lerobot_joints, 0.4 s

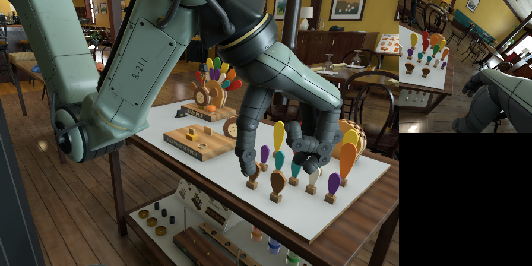R joints 51 18 121 31 -112 -35, 464 -298 244, 0 0 -100, 100 5 0, 66, tips 20 11 149, 31 96 150, 8 98 150, -13 48 80. Torso joints 619. Base. Camera 290 -607 420, 18 91 -38, 98 -18 1
{"j1.pos": 50.9, "j2.pos": 18.4, "j3.pos": 120.9, "j4.pos": 31.4, "j5.pos": -112.1, "j6.pos": -34.7, "grip.pos": 58, "thumb_x.pos": 19.7, "thumb_y.pos": 11.4, "thumb_z.pos": 148.6, "index_x.pos": 30.8, "index_y.pos": 96.0, "index_z.pos": 150.1, "middle_x.pos": 8.1, "middle_y.pos": 97.6, "middle_z.pos": 149.9, "ring_x.pos": -13.0, "ring_y.pos": 48.1, "ring_z.pos": 80.0, "t1.pos": 619.1, "forward.pos": 0.0, "left.pos": 0.0, "turn_left.pos": 0.0}

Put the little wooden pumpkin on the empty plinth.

{"j1.pos": 38.0, "j2.pos": 13.5, "j3.pos": 125.6, "j4.pos": 25.6, "j5.pos": -108.2, "j6.pos": -27.7, "grip.pos": 49, "thumb_x.pos": 19.7, "thumb_y.pos": 19.0, "thumb_z.pos": 148.6, "index_x.pos": 30.5, "index_y.pos": 92.5, "index_z.pos": 149.8, "middle_x.pos": 8.1, "middle_y.pos": 93.3, "middle_z.pos": 149.4, "ring_x.pos": -14.0, "ring_y.pos": 48.1, "ring_z.pos": 80.0, "t1.pos": 619.1, "forward.pos": -0.1, "left.pos": 0.0, "turn_left.pos": 0.0}
